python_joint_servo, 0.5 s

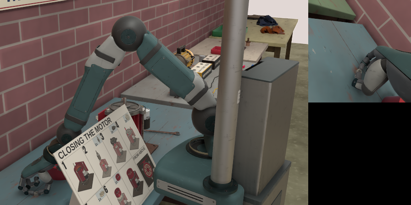R joints -34 39 117 -12 0, 495 308 -4, -1 -1 -100, 83 55 -2, 3, tips 17 34 106, 18 58 108, 7 45 63. Torso joints 569. Base. Camera -416 1032 720, 52 -79 -34, -83 -56 2
arm.servo_j([-0.587, 0.678, 2.036, -0.202, 0.005])
arm.gripper.move(0.003)
arm.move_thumb(0.017, 0.034, 0.106)
arm.move_index(0.018, 0.058, 0.108)
arm.move_middle(0.007, 0.045, 0.063)
torso.move(0.569)
base.move(0.000, 0.000, 0.000)

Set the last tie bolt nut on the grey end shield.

arm.servo_j([-0.584, 0.647, 2.046, -0.185, -0.002])
arm.gripper.move(0.000)
arm.move_thumb(0.017, 0.037, 0.105)
arm.move_index(0.019, 0.054, 0.106)
